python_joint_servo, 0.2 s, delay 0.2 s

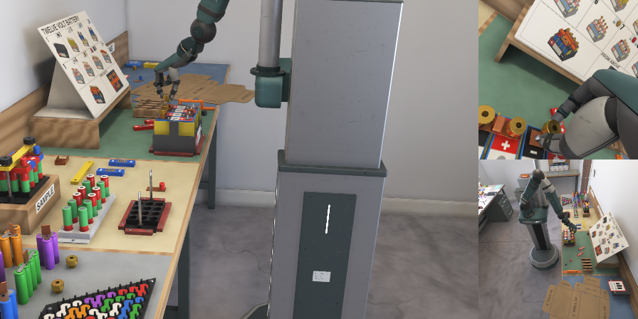R joints -70 33 124 -14 0, 219 476 975, 0 0 -100, 35 94 0, 6, tips 15 33 124, 15 63 125, 6 45 63. Torso joints 746. Base. Camera -1415 192 1431, 93 3 -37, 5 -100 4
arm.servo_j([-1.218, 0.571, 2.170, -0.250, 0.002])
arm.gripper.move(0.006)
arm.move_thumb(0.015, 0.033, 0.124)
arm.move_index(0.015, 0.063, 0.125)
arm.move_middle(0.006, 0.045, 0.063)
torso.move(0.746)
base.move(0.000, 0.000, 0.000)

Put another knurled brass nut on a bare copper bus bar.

arm.servo_j([-1.214, 0.599, 2.164, -0.271, -0.001])
arm.gripper.move(0.000)
arm.move_thumb(0.016, 0.042, 0.121)
arm.move_index(0.017, 0.055, 0.122)
